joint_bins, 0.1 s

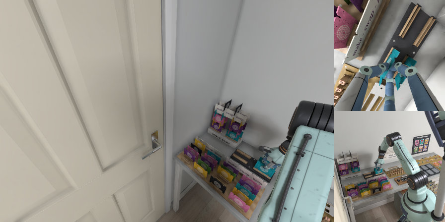R joints 78 47 86 25 48 -14, 141 -557 72, 18 4 -98, 14 -99 -1, 0, tips 0 -8 146, 5 4 146, -5 4 145. Torso joints 279. Base. Camera 47 161 744, 70 -45 -55, -54 -84 0

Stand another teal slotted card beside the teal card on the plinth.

128 127 131 129 123 126 56 128 128 128 128 128 128 128 128 128 128 128 128 128
